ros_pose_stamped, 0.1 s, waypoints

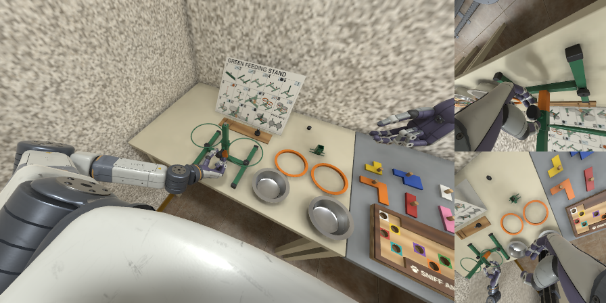R 560 -224 1186, -32 88 -34, 12 -32 -94, 32, tips 15 23 124, 24 70 126, 7 70 125, -10 40 66, -21 39 60. L 448 216 947, 100 -4 0, 2 51 86, 38, tips 15 -20 124, 24 -73 126, 6 -74 125, -10 -40 65, -22 -39 58. Base. Head 24 54. Camera 117 30 1493, 54 24 -81, 41 -91 0
right_pose: {position: {x: 0.5601, y: -0.2245, z: 1.1856}, orientation: {x: -0.807, y: -0.143, z: 0.101, w: 0.564}}
right_gripper: {position: 0.0318}
right_thumb: {thumb_x: 0.0146, thumb_y: 0.0234, thumb_z: 0.1243}
right_index: {index_x: 0.0240, index_y: 0.0703, index_z: 0.1256}
right_middle: {middle_x: 0.0065, middle_y: 0.0701, middle_z: 0.1248}
right_ring: {ring_x: -0.0098, ring_y: 0.0401, ring_z: 0.0656}
right_little: {little_x: -0.0214, little_y: 0.0392, little_z: 0.0597}
left_pose: {position: {x: 0.4479, y: 0.2163, z: 0.9467}, orientation: {x: 0.361, y: 0.608, z: 0.337, w: 0.621}}
left_gripper: {position: 0.0380}
left_thumb: {thumb_x: 0.0148, thumb_y: -0.0204, thumb_z: 0.1243}
left_index: {index_x: 0.0237, index_y: -0.0732, index_z: 0.1255}
left_middle: {middle_x: 0.0065, middle_y: -0.0736, middle_z: 0.1254}
left_ring: {ring_x: -0.0099, ring_y: -0.0404, ring_z: 0.0651}
left_little: {little_x: -0.0216, little_y: -0.0394, little_z: 0.0576}
base: {forward: 0.0000, left: 0.0000, turn_left: 0.000}
head: {pan: 0.423, tilt: 0.938}

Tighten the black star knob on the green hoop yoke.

right_pose: {position: {x: 0.5604, y: -0.2239, z: 1.1861}, orientation: {x: -0.807, y: -0.143, z: 0.101, w: 0.564}}
right_gripper: {position: 0.0321}
right_thumb: {thumb_x: 0.0147, thumb_y: 0.0235, thumb_z: 0.1244}
right_index: {index_x: 0.0240, index_y: 0.0708, index_z: 0.1256}
right_ring: {ring_x: -0.0099, ring_y: 0.0399, ring_z: 0.0659}
right_little: {little_x: -0.0212, little_y: 0.0393, little_z: 0.0598}
left_pose: {position: {x: 0.4469, y: 0.2158, z: 0.9447}, orientation: {x: 0.249, y: 0.664, z: 0.214, w: 0.671}}
left_gripper: {position: 0.0393}
left_thumb: {thumb_x: 0.0148, thumb_y: -0.0205, thumb_z: 0.1243}
left_index: {index_x: 0.0237, index_y: -0.0733, index_z: 0.1255}
left_middle: {middle_x: 0.0065, middle_y: -0.0744, middle_z: 0.1255}
left_ring: {ring_x: -0.0099, ring_y: -0.0403, ring_z: 0.0651}
left_little: {little_x: -0.0214, little_y: -0.0395, little_z: 0.0584}
base: {forward: -0.0001, left: -0.0001, turn_left: -0.001}
head: {pan: 0.417, tilt: 0.937}
